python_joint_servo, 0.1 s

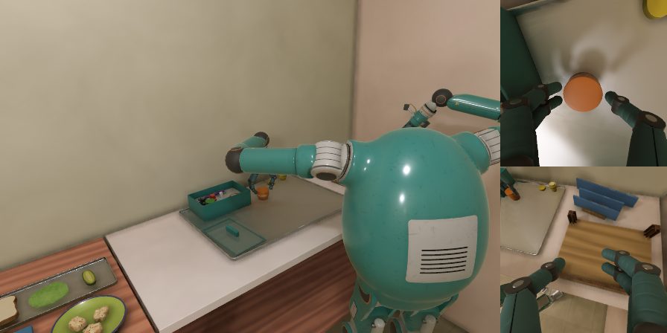R joints 68 82 -41 117 -82 62 -86, 476 -192 256, 41 49 -77, 76 -65 0, 53, tips 0 -36 145, 12 34 147, -12 35 147. L joints 54 75 -46 89 -97 87 -46, 472 422 55, 2 1 -100, 32 -95 -1, 63, tips 0 41 145, 12 -39 146, -12 -40 147. Torso joints 486. Base. Camera -920 487 689, 94 -1 -35, -3 -100 -6
right.servo_j([1.188, 1.425, -0.715, 2.044, -1.431, 1.089, -1.501])
right.gripper.move(0.053)
right.move_thumb(0.000, -0.036, 0.145)
right.move_index(0.012, 0.034, 0.147)
right.move_middle(-0.012, 0.035, 0.147)
left.servo_j([0.948, 1.302, -0.806, 1.557, -1.698, 1.527, -0.811])
left.gripper.move(0.063)
left.move_thumb(0.000, 0.041, 0.145)
left.move_index(0.012, -0.039, 0.146)
left.move_middle(-0.012, -0.040, 0.147)
torso.move(0.486)
base.move(0.000, 0.000, 0.000)

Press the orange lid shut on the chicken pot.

right.move_thumb(0.000, -0.035, 0.145)
right.move_index(0.012, 0.034, 0.146)
right.move_middle(-0.012, 0.034, 0.147)
left.servo_j([0.949, 1.303, -0.805, 1.558, -1.697, 1.529, -0.811])
left.gripper.move(0.065)
left.move_index(0.012, -0.040, 0.146)
left.move_middle(-0.012, -0.041, 0.147)
